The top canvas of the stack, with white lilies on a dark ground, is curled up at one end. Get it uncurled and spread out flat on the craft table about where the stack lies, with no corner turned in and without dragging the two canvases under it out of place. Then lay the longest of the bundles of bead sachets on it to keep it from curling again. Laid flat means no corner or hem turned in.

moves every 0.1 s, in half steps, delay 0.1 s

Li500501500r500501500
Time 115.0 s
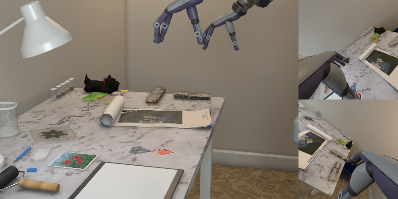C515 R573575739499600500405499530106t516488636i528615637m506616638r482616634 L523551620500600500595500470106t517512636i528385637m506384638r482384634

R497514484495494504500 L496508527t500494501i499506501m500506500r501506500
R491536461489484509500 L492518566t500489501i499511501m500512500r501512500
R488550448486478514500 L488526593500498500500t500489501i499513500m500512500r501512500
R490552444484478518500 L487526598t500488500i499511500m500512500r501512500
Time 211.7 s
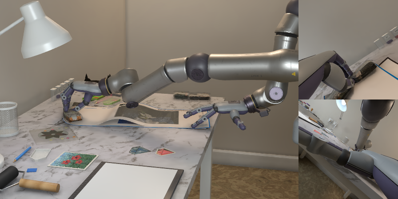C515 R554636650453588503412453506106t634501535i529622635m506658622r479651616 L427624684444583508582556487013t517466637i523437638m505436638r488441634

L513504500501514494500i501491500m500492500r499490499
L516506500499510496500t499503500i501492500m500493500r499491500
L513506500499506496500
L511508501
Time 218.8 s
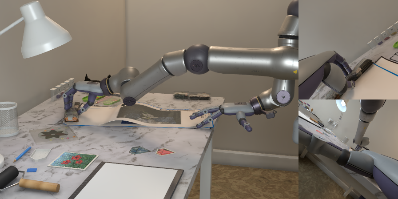C515 R560637650453588503412453507106t634501535i530627632m506658622r479651616 L431625685448585512582553480025t517470637i524429637m505428638r486427634

Lt499499500
Li500500501
hold
hold
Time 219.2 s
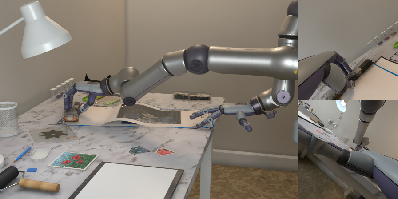C515 R560637650453588503412453507106t634501535i530627632m506658622r479651616 L431625685448585512582553480025t517470637i524428638m505428638r486427634

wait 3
Lt499499500
hold
Lm500501500
Li500501499
hold
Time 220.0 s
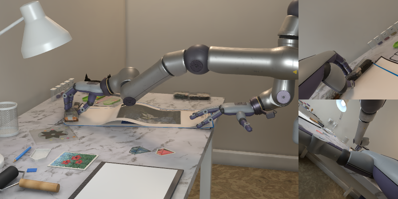C515 R560637650453588503412453507106t634501535i530627632m505658622r479651616 L431625685448585512582553480025t516469637i524428638m506428638r486427634

hold
Li500501500m500500501
hold
Lt499500499
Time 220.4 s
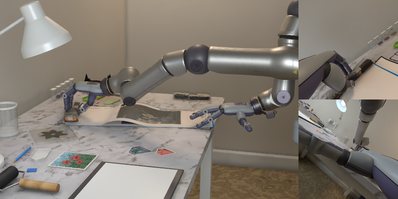C515 R560637650453588503412453507106t634501535i530627632m506658622r479651616 L431625685448585512582553480025t516469637i524428638m505428638r486427634

hold
hold
hold
hold
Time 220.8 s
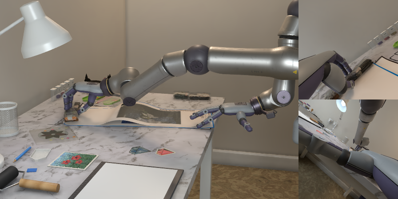C515 R560637650453588503412453507106t634501535i530627632m506658622r479651616 L431625684448585512582553480025t516469636i524428638m505428638r486427634

Lt500501501m500501500
Lm500501499
hold
R506510501
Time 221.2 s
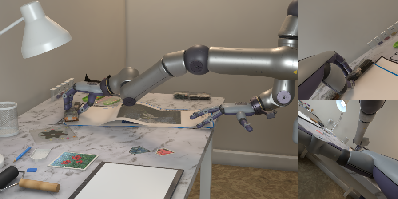C515 R560637650453588503412453507106t634501535i530627632m506658622r479651616 L431625684448585512582553480024t516469637i524428638m505428638r486427634

hold
Li500501500
hold
hold
Lm500499500
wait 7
Lt501502501m500501501
hold
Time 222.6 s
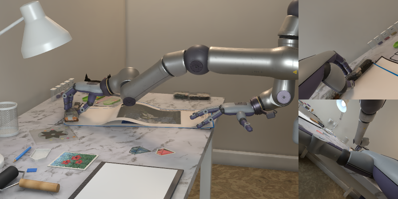C515 R560637650453588503412453507106t634501535i530627632m506658622r479651616 L431625684448585512582553480025t516469637i524428638m506427638r486427634

hold
Lt500502500
hold
hold
hold
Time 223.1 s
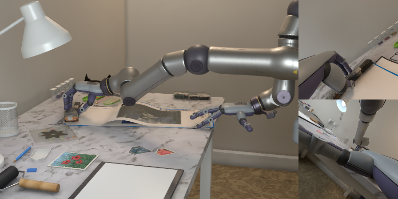C515 R560637650453588503412453507106t634501535i530627632m506658622r479651616 L431625684448585512582553480025t517469637i524428638m505428638r486427634

Lm500500499
hold
hold
hold
hold
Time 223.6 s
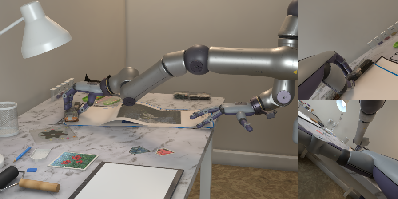C515 R560637650453588503412453507106t634501535i530627632m505658622r479651616 L431625684448585512582553480025t516469637i524428637m505428637r486427634

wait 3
Li500500499
hold
hold
Lm500500501
Li500501500
Lt500497499i500499500r500504500
Lt501492498i500502500m500502499
hold
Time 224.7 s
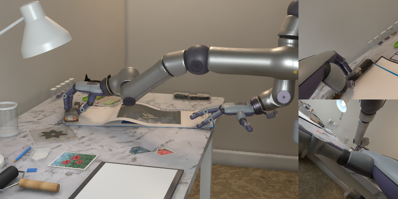C515 R560637650453588503412453507106t634501535i530627632m505658622r479651616 L431625684448585512582553480025t516468636i524427637m505428638r486429634

hold
Lr500501500
Lt500499500i500501500
Lt499501501
Lt499502501i500499500
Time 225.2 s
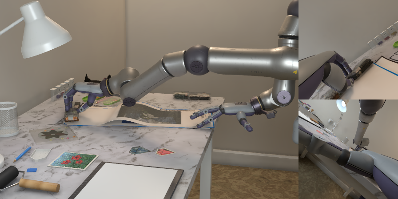C515 R560637650453588503412453507106t634501535i530626632m506658622r479651616 L431625685448585512582553480018t517463635i524428637m505429637r487431634

Lr500501500
hold
Lt500501500r500501500
hold
R508510501 Lt500501500
R511510501 L496502501499500496500
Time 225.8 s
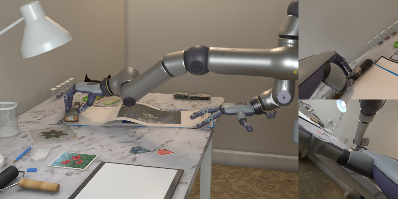C515 R560637650453588503412453507106t634501535i530626632m505658622r479651616 L431625684448585512582553480021t517465636i524427637m506429637r487432634

R513510500 L493502501498500494500t499501500
R514510499 L493502501498500494500
R514510499 L493502501499500496500
R513510500 L493502501499500496500
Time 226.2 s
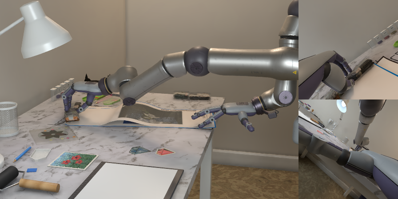C515 R562637650453588503412453507106t634501535i530626632m505658622r479651616 L430625685451587511584550480022t517466636i524427637m505429637r487433634

R511512501 L496504501499500496500t500499500
Li500501500
hold
hold
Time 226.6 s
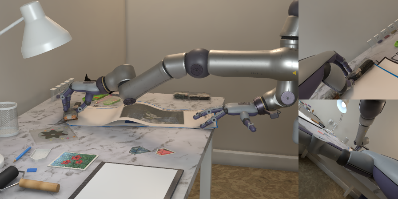C515 R563637650453588503412452507106t634501535i530626632m505658622r479651616 L429625685453588511585548480021t517466636i524428637m506429637r487433634

hold
hold
hold
Lt500501500i500499500
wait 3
Lt500498500i500501500
Lt500497500i500502500
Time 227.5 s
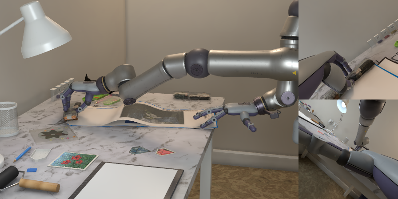C515 R563637650453588503412452507106t634501535i530626632m506658622r479651616 L429625685453588511585548480022t517467636i524427637m506429637r487433634

hold
Lt500499500i500501500
hold
Lt500501500m500500501
hold
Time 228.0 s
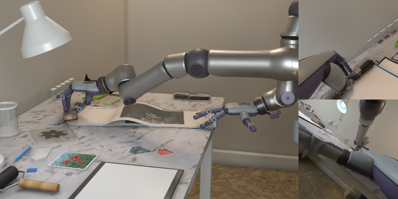C515 R563637650453588503412452507106t634501535i530626632m506658622r479651616 L429625685453588511585548480020t517465636i524428638m506429637r487433634

hold
Li500499500
hold
hold
hold
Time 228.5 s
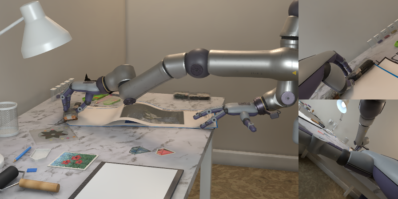C515 R563637650453588503412452507106t634501535i530626632m505658622r479651616 L429625685453588511585548480022t517466636i524427638m506429638r487433634

hold
Lt500501500
hold
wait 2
L500504500500498500500
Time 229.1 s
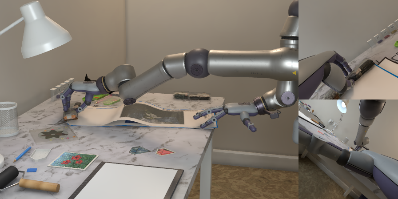C515 R563637650453588503412452507106t634501535i530626632m506658622r479651616 L429625685453588511585548480022t517467636i524427638m506429638r487433634

L503502500502496506500
L509498498503494513500
L516498497503496513500
R506510501 L522498498
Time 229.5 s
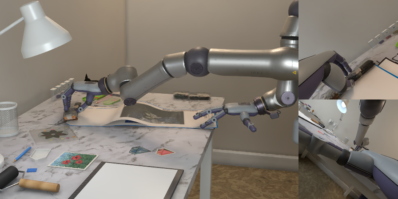C515 R563637650453588503412452507106t634501535i530626633m505658622r479651616 L430625684447584511583554483023t517467636i524427638m506429638r487433634

L522500498500498500500
L517500499499498496500
L508508501497500487500
L500510500496502480500
